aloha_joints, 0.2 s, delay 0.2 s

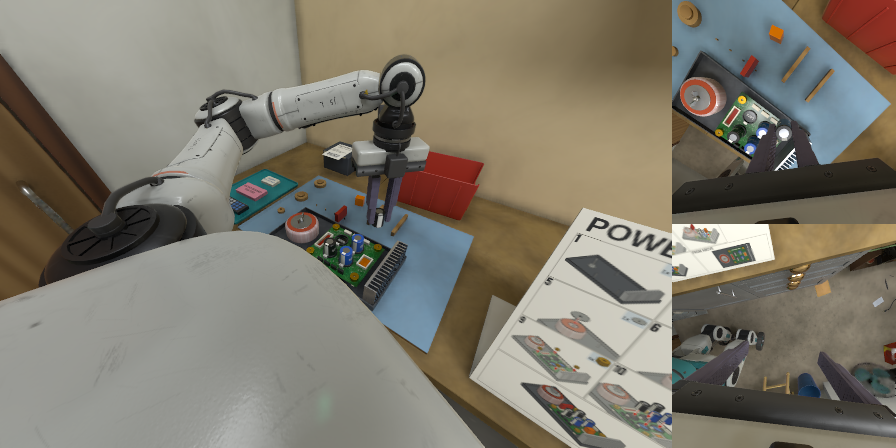R joints 30 116 -6 120 123 -100 24, 275 -416 216, 0 0 -100, 0 -100 0, 128. L joints 93 70 -77 111 -84 104 -70, 405 346 114, 0 0 -100, 93 -38 0, 27. Torso joints 362. Base. Head 58 42. Camera 115 70 438, 40 63 -67, 84 -54 0
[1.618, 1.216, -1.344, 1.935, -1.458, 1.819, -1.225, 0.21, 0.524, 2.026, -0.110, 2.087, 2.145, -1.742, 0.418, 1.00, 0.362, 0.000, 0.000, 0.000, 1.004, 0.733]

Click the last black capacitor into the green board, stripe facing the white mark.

[1.608, 1.320, -1.312, 2.012, -1.436, 1.837, -1.553, 0.00, 0.524, 2.026, -0.109, 2.087, 2.145, -1.742, 0.418, 1.00, 0.362, 0.000, 0.000, 0.000, 1.002, 0.733]
